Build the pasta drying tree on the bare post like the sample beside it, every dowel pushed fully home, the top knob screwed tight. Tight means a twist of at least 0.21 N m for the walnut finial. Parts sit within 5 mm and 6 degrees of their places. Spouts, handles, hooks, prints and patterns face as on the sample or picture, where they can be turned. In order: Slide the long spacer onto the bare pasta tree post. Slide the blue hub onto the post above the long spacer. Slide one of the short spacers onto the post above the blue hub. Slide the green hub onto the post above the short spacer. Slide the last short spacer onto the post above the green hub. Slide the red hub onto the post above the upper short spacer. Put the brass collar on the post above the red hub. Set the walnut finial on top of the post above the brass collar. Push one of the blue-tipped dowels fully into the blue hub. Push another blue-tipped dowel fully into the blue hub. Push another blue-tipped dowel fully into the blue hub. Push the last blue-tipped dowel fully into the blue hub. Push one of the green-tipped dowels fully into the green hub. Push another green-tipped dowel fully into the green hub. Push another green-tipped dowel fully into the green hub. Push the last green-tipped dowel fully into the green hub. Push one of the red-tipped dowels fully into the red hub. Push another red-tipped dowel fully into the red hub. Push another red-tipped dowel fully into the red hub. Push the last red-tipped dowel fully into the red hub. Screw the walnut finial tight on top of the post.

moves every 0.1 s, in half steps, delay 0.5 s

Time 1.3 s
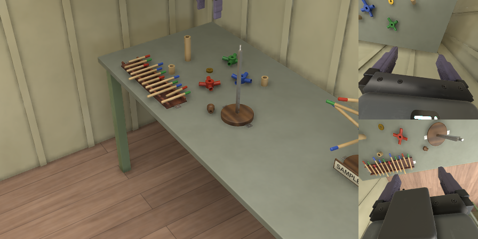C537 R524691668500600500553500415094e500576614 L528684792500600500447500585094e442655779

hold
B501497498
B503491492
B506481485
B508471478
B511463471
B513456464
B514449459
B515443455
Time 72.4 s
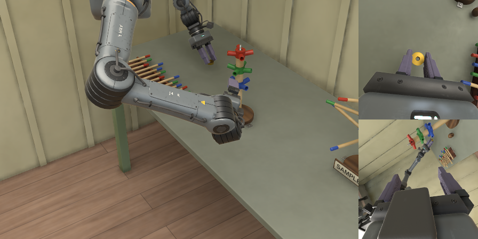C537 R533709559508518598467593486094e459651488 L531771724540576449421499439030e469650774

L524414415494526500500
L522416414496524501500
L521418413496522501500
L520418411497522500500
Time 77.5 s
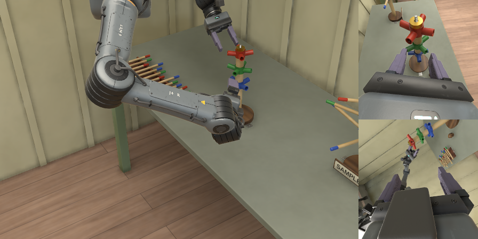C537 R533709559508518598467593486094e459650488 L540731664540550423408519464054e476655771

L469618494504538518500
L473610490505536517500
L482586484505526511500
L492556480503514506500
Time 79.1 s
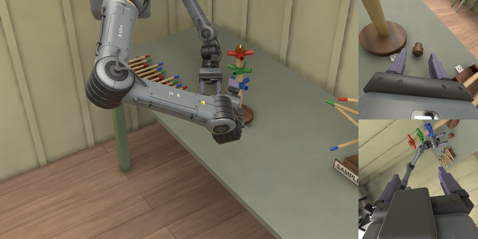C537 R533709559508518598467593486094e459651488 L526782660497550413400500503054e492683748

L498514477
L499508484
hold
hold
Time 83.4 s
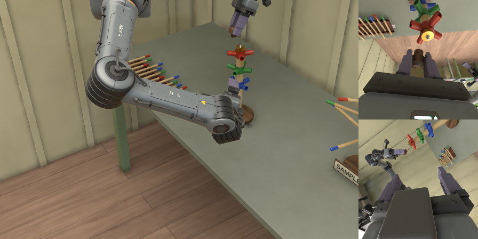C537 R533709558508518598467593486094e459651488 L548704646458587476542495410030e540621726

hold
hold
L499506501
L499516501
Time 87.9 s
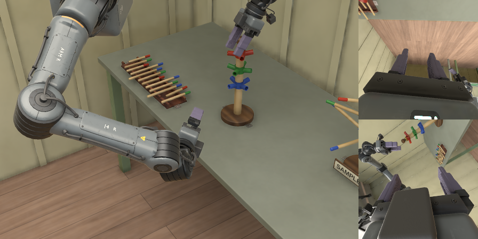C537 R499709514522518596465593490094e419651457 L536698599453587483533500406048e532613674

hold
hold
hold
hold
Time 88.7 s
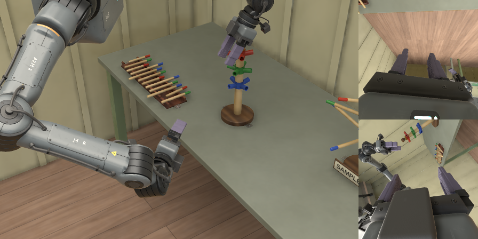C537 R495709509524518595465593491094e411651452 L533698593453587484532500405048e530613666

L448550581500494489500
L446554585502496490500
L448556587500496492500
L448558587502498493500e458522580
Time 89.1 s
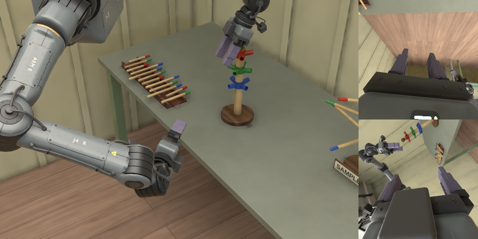C537 R495709509524518595465593491094e411651452 L530702599456588484533500406048e528615673

L448562587503498494500e457522570
L451562584500498494500e447526569
L451564584502498493500
L452566586504496493500
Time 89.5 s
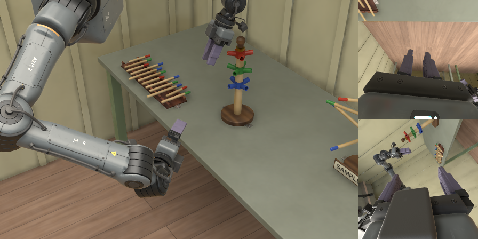C537 R495709509524518595465593491094e411651451 L518713617464592482537497407027e520621694

L455568583504494493500
L456572581504494490500e428538558
L458574583506494489500e423538555
L458572583507492490500e423532547
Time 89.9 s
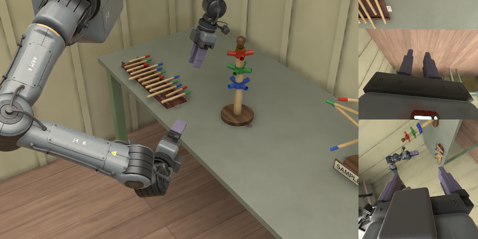C537 R495709509524518595465593491094e411651451 L506728636469594483538496408027e509627710

L461574580507490490500
L461576580509490489500
L461574583509492489500e440516525
L461574580509492489500
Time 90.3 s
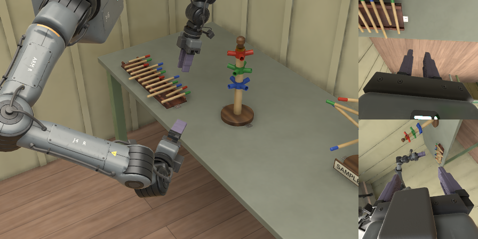C537 R495709509524518595465593491094e410651451 L496744655476596485542497409027e494635723

L462574573509490489500
L471570559507492490500
L481556535503496494500
L493540513
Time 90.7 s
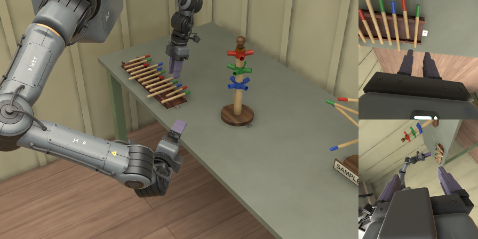C537 R495709509524518595465593491094e411651451 L487760673484598490548499412027e479639730

L499520501
hold
hold
L500500500
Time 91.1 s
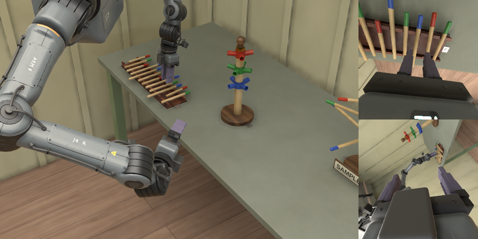C537 R495709509524518595465593491094e411651451 L481775686491599494553500415027e476643731

hold
L501500499
L501500499
hold
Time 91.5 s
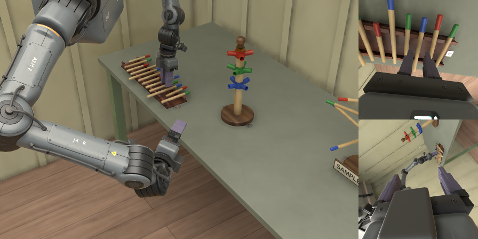C537 R495709509524518595465593491094e411651451 L480778686491599494553500415027e477644730

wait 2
L499510499
L499522499
L496530499
L496534499501498499500
L496532499e506526489
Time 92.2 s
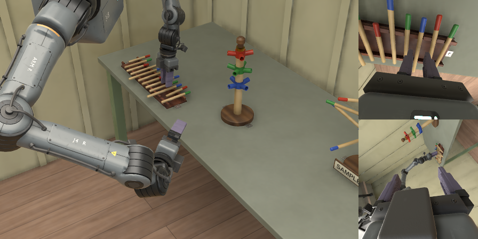C537 R495709509524518595465593491094e411651451 L481778686491599494553500415027e477644730

L499524499e499522493
L497514500
hold
hold
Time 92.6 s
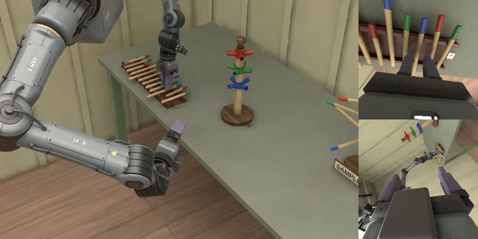C537 R495709509524518595465593491094e411651451 L480783686491599494553500415027e480649727

hold
hold
L500500500500500500473
hold
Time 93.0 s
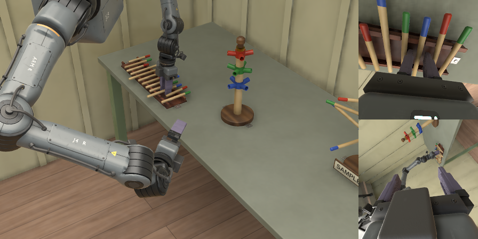C537 R495709509524518595465593491094e411651451 L479788686491599494554500416027e480652726

hold
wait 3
L500496500
L500484500
L501468499500502500500
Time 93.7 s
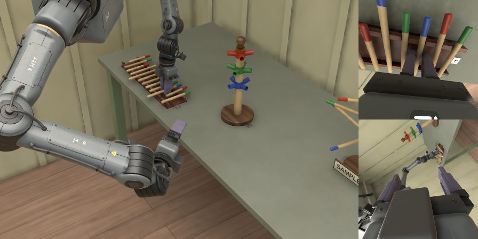C537 R495709509524518595465593491094e411651451 L479788686491599494554500416011e480652726

L507450490501506499500
L514440478503512497500
L530442454504524493500
L546448430506536489500
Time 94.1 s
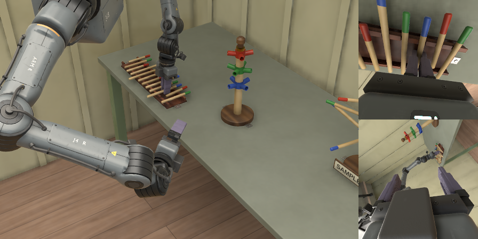C537 R495709509524518595465593491094e411651451 L479787685491599494553500415010e479651727

L554450415507544487500
L557448409507546485500
L558448410504546485500e570514454
L559450409503546486500
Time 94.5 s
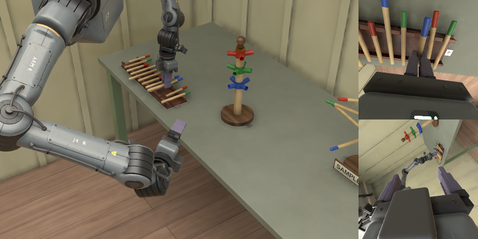C537 R495709509524518595465593491094e411651451 L482776682493600497547500412010e477645729

L564454408503544489500
L564460405504540493500
L568468406506536497500
L569476408506532500500
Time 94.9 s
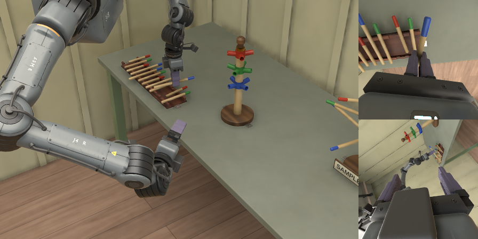C537 R495709509524518595465593491094e411651451 L494764663504600502516501401010e490648722

L572484411508528506500e575496394
L575492413510526510500e567492388
L585496418508524509500e551490398
L593498429506526509500
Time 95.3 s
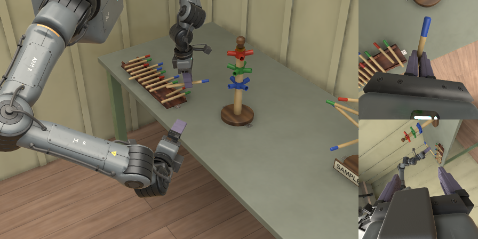C537 R495709509524518595465593491094e411651451 L510753640512599502479504402010e508651705

L600498442501528507500
L608496454496530504500
L614496465491532503500
L615494475489534503500
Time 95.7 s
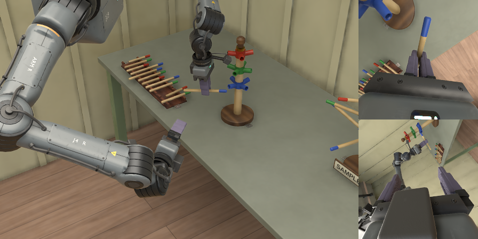C537 R495709509524518595465593491094e411651451 L525751623508600506462508408010e523649682

L608494485487536501500
L595496492489534500500
L565498507493532498500
L531500520497528497500
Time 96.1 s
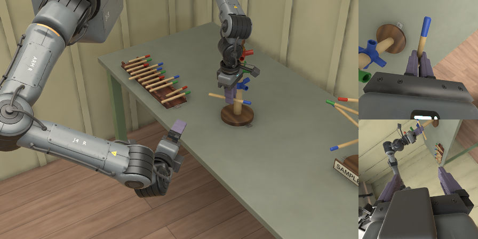C537 R495709509524518595465593491094e411650451 L548751611504600504442506419010e527647669

L507504530499518496500
L492506530500510497500
L493502518
hold
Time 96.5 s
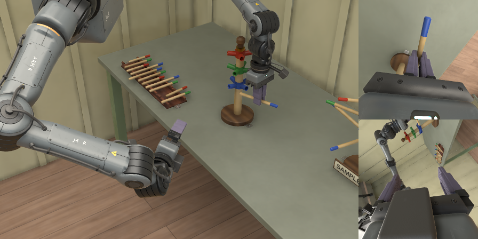C537 R495709509524518595465593491094e411650451 L570750607502600495423499437010e529645662

L500500500
hold
hold
hold
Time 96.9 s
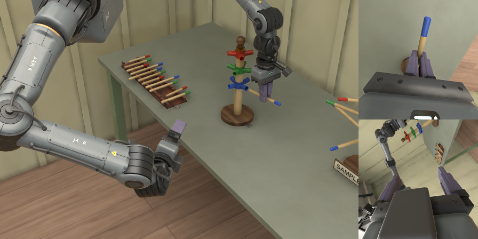C537 R495709509524518595465593491094e411650451 L571750613504600494415500447010e528644667

hold
hold
hold
L496500510
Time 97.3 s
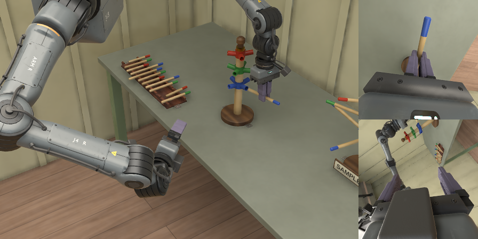C537 R495709509524518595465593491094e411650451 L571750613504600494415500447010e528644667

L490502518
L487506524
L485508525501500501500
L485508525
L483512534506500503500
L475516543
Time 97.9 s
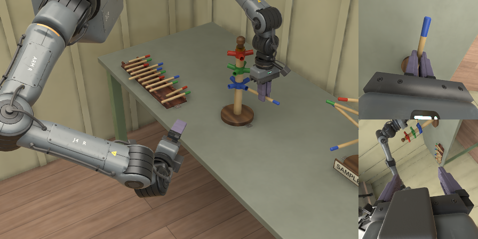C537 R495709509524518595465593491094e411650451 L570750615504600494415500447010e528644669

L471518550507498504500
L469520555
L471520553
L475518543
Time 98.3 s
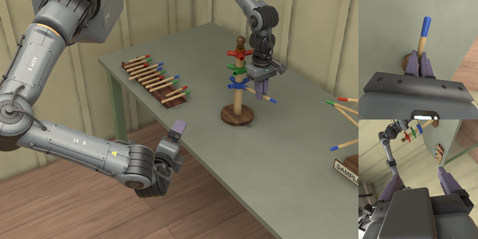C537 R495708508524518595465593491094e411650451 L569751617504600493415500447010e527644673

L480516536
L484512529
L487510521506502503500
L493506513504502501500
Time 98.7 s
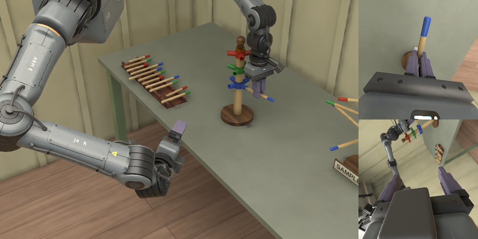C537 R495708508524518595465593491094e411650451 L566752621504600493416500446010e526644678

L496504507503502500500
L497502506
L497502506501500501500
hold
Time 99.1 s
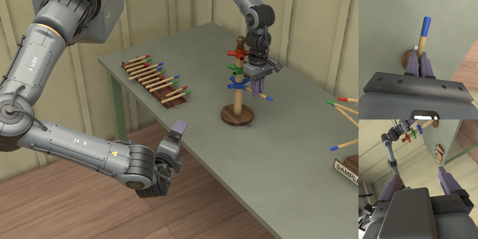C537 R495708508524518595465593491094e411650451 L566752622504600493416500446010e526644678

hold
L497502506503500500517
L497500506
hold
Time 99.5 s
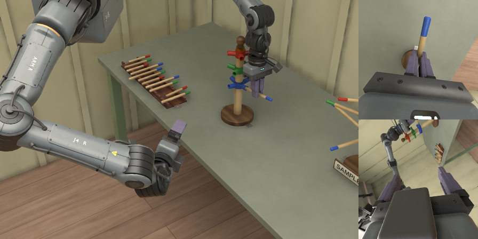C537 R495709509524518595465593491094e411650451 L566752622504600493415500447010e526644677

L497498506
L497498506501500501500
L500494503
L500482500e503484503
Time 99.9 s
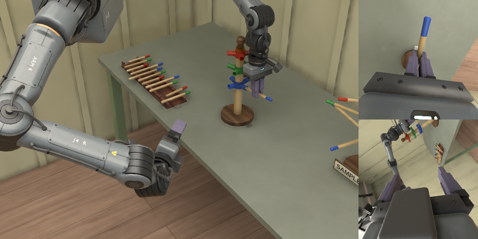C537 R495709509524518595465593491094e411650451 L566752622504600494415500447010e526644677

L497468500e503476509
L487454498500498500500e500472517
L473442493500494500500
L447446479500488500500
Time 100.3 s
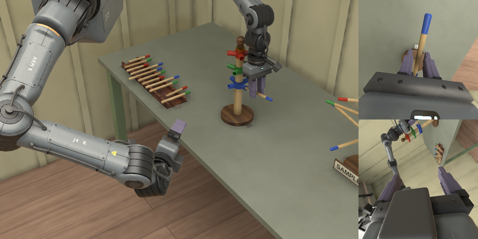C537 R495709509524518595465593491094e411650451 L566751622504600494415500447027e526643678

L420456472499480501500
L401466484499472501500
L395476504499464501500
L398492532499456501500
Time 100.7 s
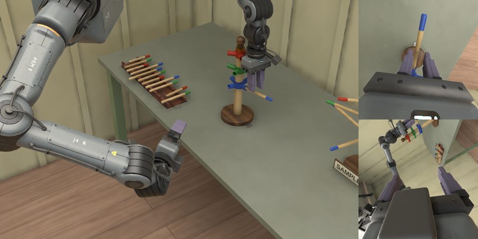C537 R495709509524518595465593491094e411651451 L561740621505600494417501444027e526637681

L402508554499452501500e465510562
L408520569499452501500e455514569
L418526577500452503500e448518573
L424534582500456506500e442512570
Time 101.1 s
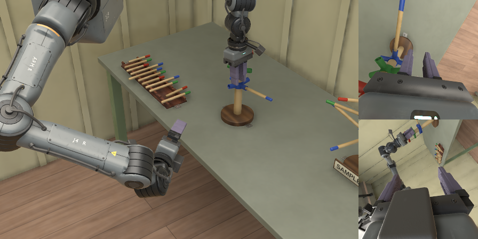C537 R495709509524518595465593491094e411651451 L542733619506600494430500429027e523636689

L427538585500460506500e432512571
L431540587501460504500e427512568
L431544587503462506500
L434546587501464507500
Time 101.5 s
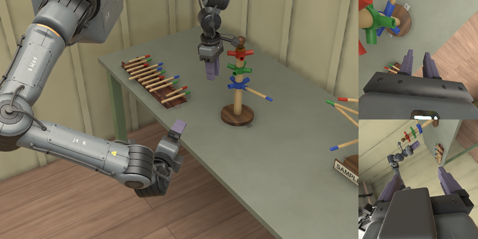C537 R495709509524518595465593491094e411651451 L522737633507600495460498408027e513639704

L438546588501464507500
L439546590501466507500
L438548588500466508500
L439548587498466507500
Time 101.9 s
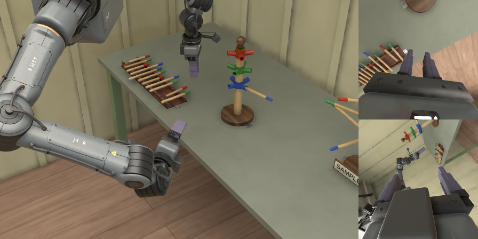C537 R495709509524518595465593491094e411651451 L506746652504600498490498401027e497641719

L441548588498466507500
L441548588498466507500
L441548585498468507500
L447550577498472507500
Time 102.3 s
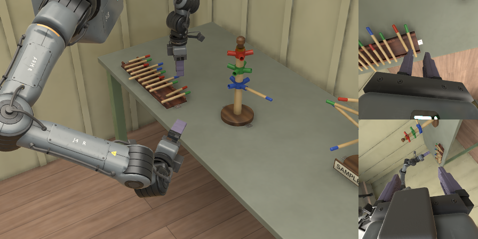C537 R495709509524518595465593491094e411651451 L490758674498600499521499402027e478640730

L455550563497476506500
L473544538499484501500
L488534514500494500500
L497520500
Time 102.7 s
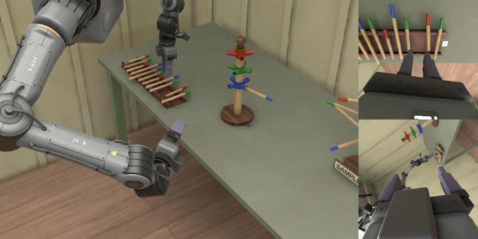C537 R495709509524518595465593491094e411651451 L479767691493600497542500409027e466636735

hold
hold
hold
L500510500
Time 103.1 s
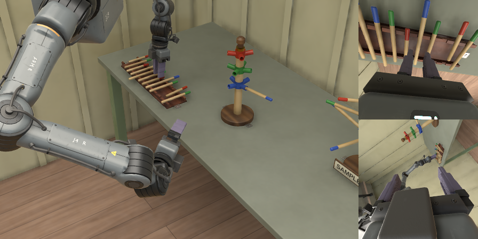C537 R495709509524518595465593491094e411651451 L472777700491599495553500415027e466639734

L499522499
L497532497
L496536499e513528490
L497532497
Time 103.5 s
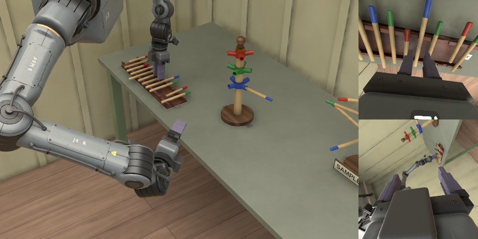C537 R495709509524518595465593491094e411651451 L472778700491599495553500415027e467639734

L496524499
L500514500
hold
hold
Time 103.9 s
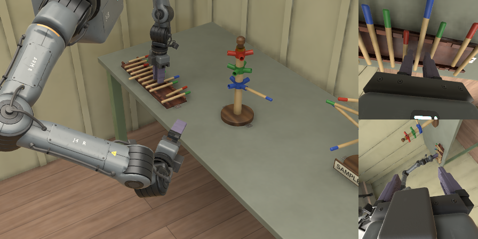C537 R495709509524518595465593491094e411651451 L471784700491599495553500415027e470644732

hold
L500500500500500500473
hold
hold
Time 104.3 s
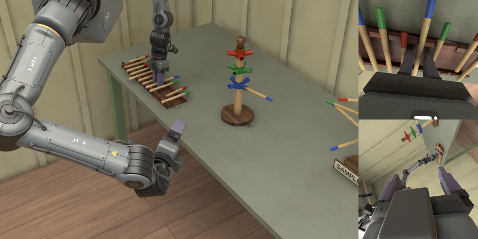C537 R495709509524518595465593491094e411650451 L471788700491599495553500415027e472647731

hold
hold
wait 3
L500490500
L500474500
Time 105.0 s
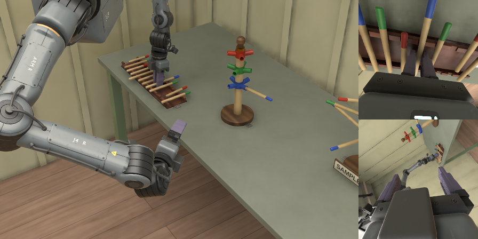C537 R495709509524518595465593491094e411650451 L471788700491599495553500415010e472647731

L510458499499500499500
L524446493497500497500
L551446484493500493500
L584458472489500486500
L607464463486500483500
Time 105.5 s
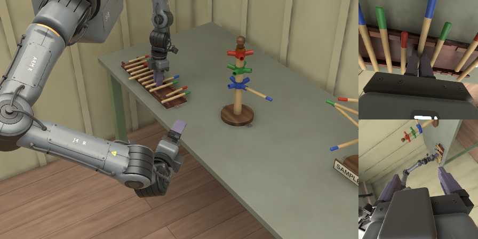C537 R495709509524518595465593491094e411650451 L471786700491599495553500415010e470645732

L618464461485500481500
L618464464485502479500
L617462462485502479500
L618462461485502479500
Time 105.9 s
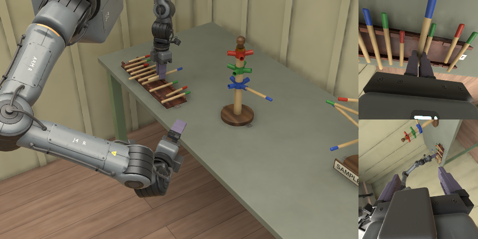C537 R495709509524518595465593491094e411650451 L479775697496600491553495415010e466638734

L618464461486502480500
L618464461485502481500
L615466461485502481500e537508486
L618468461485504481500
